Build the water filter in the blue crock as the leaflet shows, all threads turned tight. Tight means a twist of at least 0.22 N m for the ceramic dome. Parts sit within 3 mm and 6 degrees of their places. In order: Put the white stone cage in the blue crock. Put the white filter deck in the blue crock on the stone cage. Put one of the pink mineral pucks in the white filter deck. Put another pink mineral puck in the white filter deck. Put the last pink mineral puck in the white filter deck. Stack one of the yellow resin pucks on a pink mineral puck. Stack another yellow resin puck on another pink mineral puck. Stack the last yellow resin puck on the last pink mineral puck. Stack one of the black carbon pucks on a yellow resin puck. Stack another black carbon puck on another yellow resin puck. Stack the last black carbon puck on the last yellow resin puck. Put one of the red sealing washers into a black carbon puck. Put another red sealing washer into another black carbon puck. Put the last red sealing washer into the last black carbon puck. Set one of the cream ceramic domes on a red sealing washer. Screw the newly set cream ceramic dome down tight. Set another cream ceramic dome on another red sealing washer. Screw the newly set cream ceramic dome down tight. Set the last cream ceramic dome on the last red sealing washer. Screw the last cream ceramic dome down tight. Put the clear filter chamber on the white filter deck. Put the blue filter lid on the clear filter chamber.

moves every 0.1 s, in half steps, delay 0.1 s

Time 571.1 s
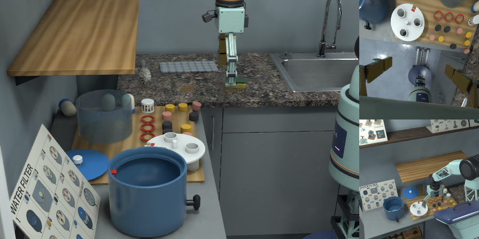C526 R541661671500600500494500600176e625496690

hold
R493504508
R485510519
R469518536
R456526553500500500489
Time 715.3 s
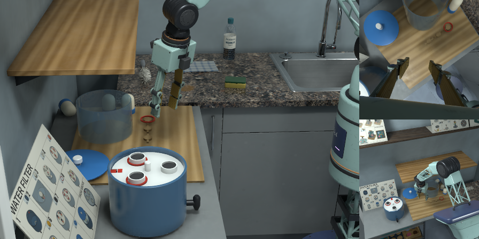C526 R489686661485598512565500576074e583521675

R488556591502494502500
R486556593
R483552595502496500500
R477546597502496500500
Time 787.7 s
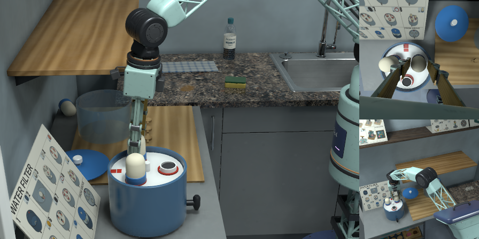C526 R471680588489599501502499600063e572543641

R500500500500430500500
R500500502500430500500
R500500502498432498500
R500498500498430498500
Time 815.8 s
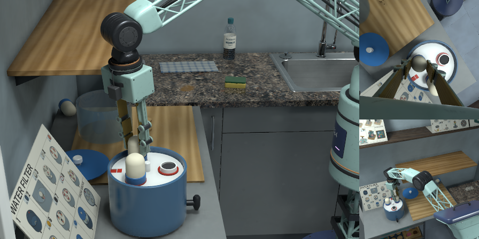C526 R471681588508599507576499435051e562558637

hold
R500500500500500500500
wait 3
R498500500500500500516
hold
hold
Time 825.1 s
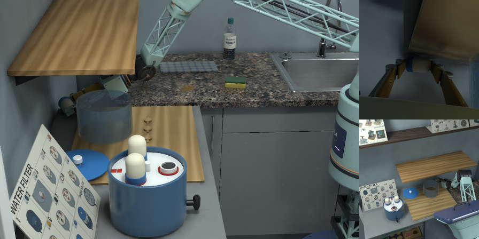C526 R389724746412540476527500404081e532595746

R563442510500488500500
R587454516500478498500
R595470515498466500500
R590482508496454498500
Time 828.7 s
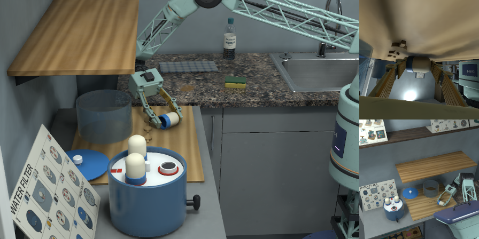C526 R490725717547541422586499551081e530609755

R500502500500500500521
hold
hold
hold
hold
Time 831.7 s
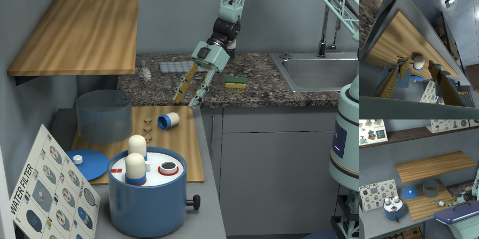C526 R507712732451571449572500431072e575538761

R493508489
hold
hold
hold
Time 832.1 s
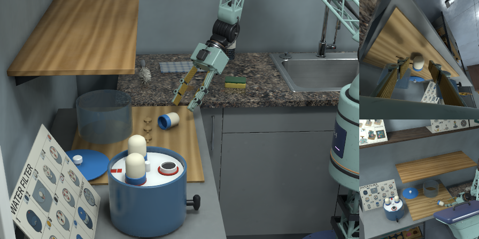C526 R506713731451571449572500430072e574539759

R489508489
R477518478
R466530468
R465532461
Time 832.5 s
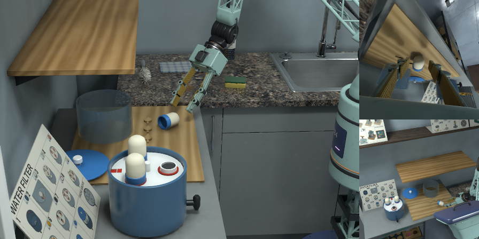C526 R504715728452571449572500431072e571540758

R466530464
R472524472
R481516483
R489510487
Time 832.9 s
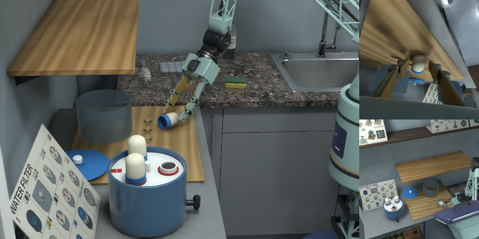C526 R497721721452571449572499431072e563546753

R494504494
hold
hold
R502500500500500500466
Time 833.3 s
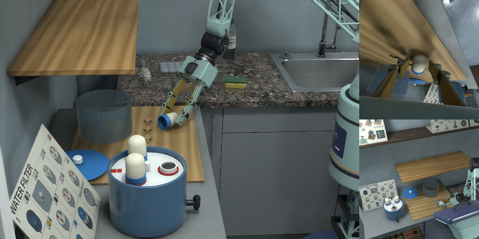C526 R495723719451571449572500431072e561548751

hold
hold
hold
hold
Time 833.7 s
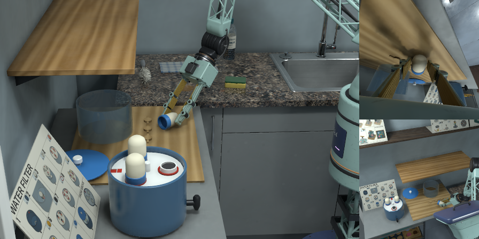C526 R495723719451571449572500431060e561548752

hold
hold
hold
R500484500
R500466496
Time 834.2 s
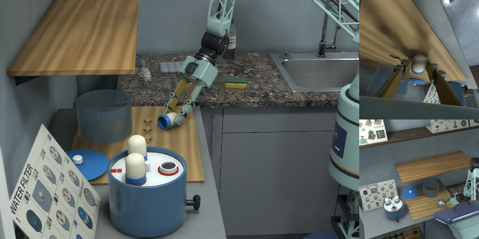C526 R495723719451571449572500431051e561548752

R501446480502500500500
R501434460504496498500
R501430428507486492500
R502436408511478487500
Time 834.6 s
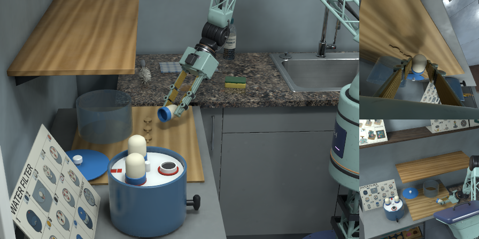C526 R496710713453573450573501432051e568538745

R502452408513472485500
R504464418515470487500
R501472430515468487500
R500474436517468487500
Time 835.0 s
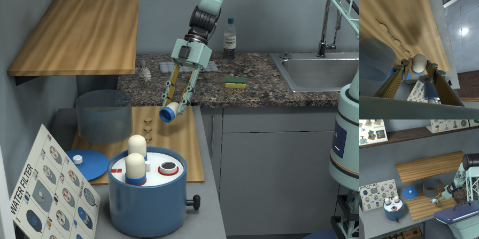C526 R496700694471582451586499448051e574527726

R502478442519468487500
R502478442521468489500
R500478440523466490500
R500476436525462490500
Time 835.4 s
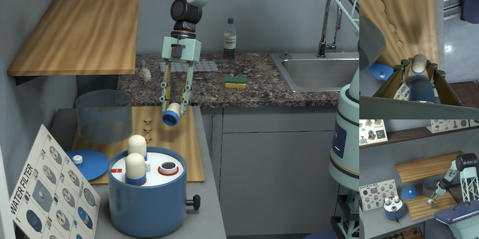C526 R497695681490591460596497471051e575524712

R501476430529460490500
R503474424533456492500
R502474420534454496500
R502474416536452498500
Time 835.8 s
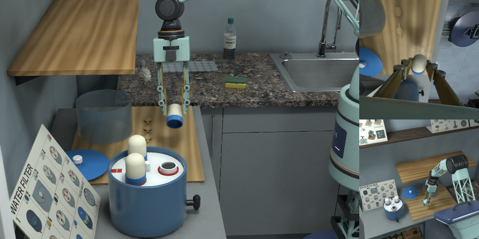C526 R497690666506598481600494501051e576524694

R502474416536452500500
R502474416536454504500
R502474416536452508500
R502474414535450510500
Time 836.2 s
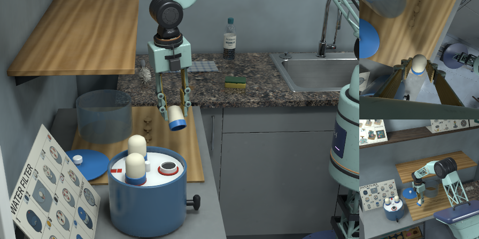C526 R497684648506599510594491534051e578525672

R500476412535452514500
R500478412533452516500
R502478412531450520500
R502478412529450522500
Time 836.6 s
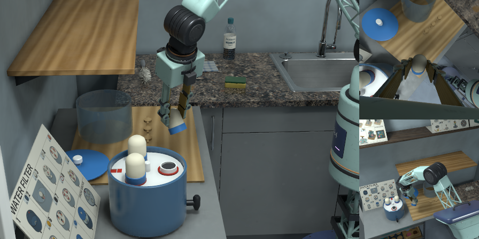C526 R497678629488593534576487563051e586526650

R502478412528450526500
R500480410526450528500
R501478398522450530500
R502476390518454529500
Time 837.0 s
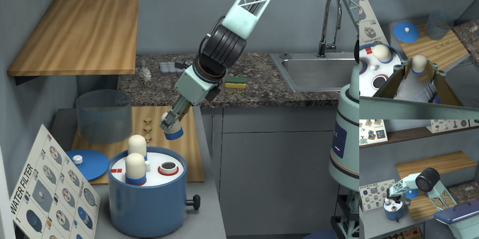C526 R497673609456580541551484584051e598526634

R502478384514462525500
R500484384509470519500
R499496396505480512500
R500508414502490506500
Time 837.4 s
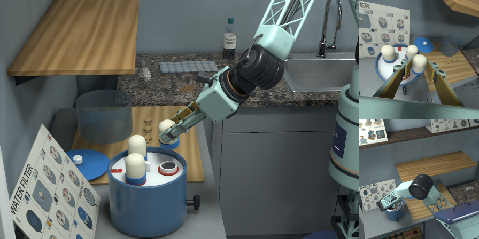C526 R497668584435567535531482593051e607529621

R500526438
R500536464
R499534486498496502500
R500524498
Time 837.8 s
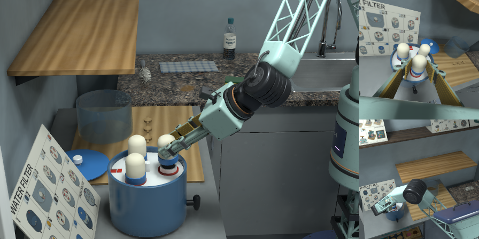C526 R497673572433566534529482594051e607536611

R504512502
R502506502
hold
hold
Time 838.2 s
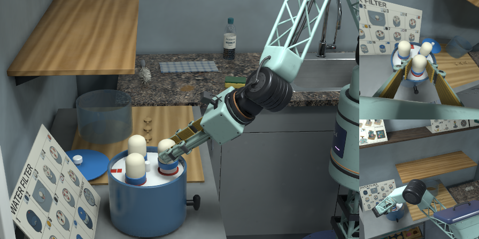C526 R497676572432566532528483594051e606537610

hold
R500504500
R500508500
R500508500
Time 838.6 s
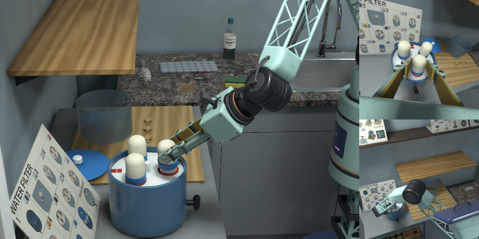C526 R497676572432566532528483594051e606537610

R500506500
R500504502
R502502506
R503500508
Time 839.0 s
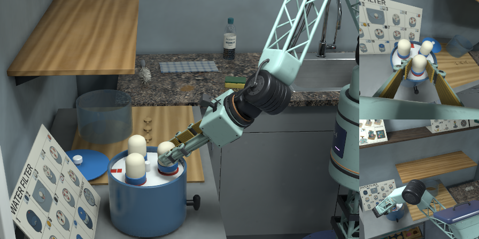C526 R497678572432566532528483594051e605538610

R502500506498500500500
R502500506494500502500
R501502508490500503500
R503502508488500503500
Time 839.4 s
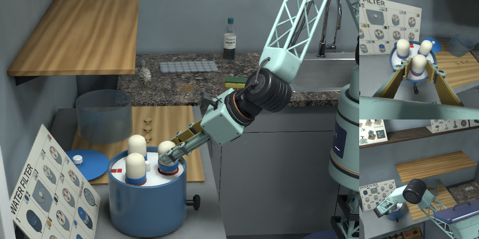C526 R497678574431566530528487595051e606536611

R501504508486500503500
R502504506486500503500
R502504506488500503500
R500506502
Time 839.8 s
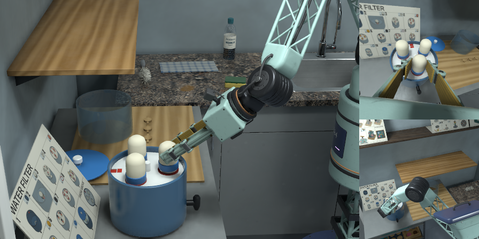C526 R498679575429567523528498596051e606533615

R500506500498502500500
hold
hold
hold
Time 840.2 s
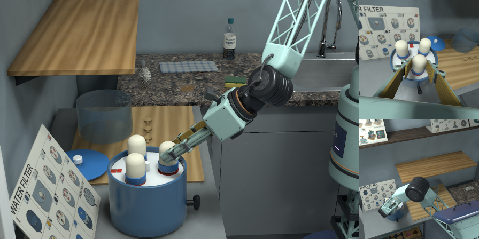C526 R498679575429567522529499596051e606533615

R502506502498498500514
hold
hold
hold
